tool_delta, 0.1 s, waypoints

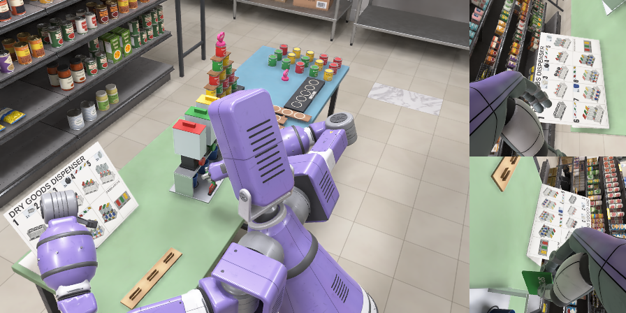R -64 1070 1197, -45 68 58, -81 -5 -58, 0, tips 15 38 124, 24 51 125, 6 53 125, -10 43 56. L -450 882 767, -41 91 -6, 14 0 -99, 68, tips 15 -5 125, 24 -88 125, 7 -88 125, -10 -40 66. Base. Camera 1248, 2 63 78, 100 -3 0

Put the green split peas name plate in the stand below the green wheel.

R484440550527499527500t502511496i498494498m499496498r500500500 L500500500499499501501t500500500i500500500m500500500r500500498 B500500500
